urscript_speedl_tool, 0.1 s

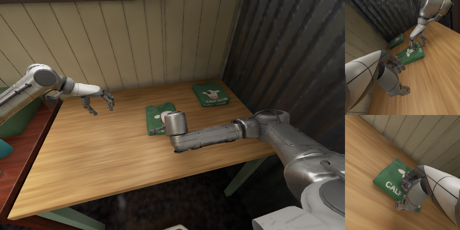R -35 561 465, -3 99 13, -24 -14 96, 49, tips 13 18 134, 25 84 135, 6 83 135, -11 84 131. L -314 432 466, 8 100 4, -87 8 -48, 52, tips 13 -17 135, 25 -85 136, 6 -85 136, -11 -86 131. Base. Head -14 45. Camera 594, 0 71 71, 100 0 0

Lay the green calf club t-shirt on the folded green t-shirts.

speedl(in_tool([-0.001, -0.006, 0.026, 0.00, 0.00, 0.00]), a=5) # right
rq_move(134) # right
set_thumb([0.000, 0.000, 0.000]) # right
set_index([0.000, 0.000, 0.000]) # right
set_middle([0.000, 0.000, 0.000]) # right
set_ring([0.000, 0.000, 0.000]) # right
speedl(in_tool([0.000, 0.000, 0.000, 0.00, 0.00, 0.00]), a=5) # left
rq_move(126) # left
set_thumb([0.000, 0.000, 0.000]) # left
set_index([0.000, 0.000, 0.000]) # left
set_middle([0.000, 0.000, 0.000]) # left
set_ring([0.000, 0.000, 0.000]) # left
set_base([0.000, 0.000, 0.00])
set_head([0.00, 0.00])
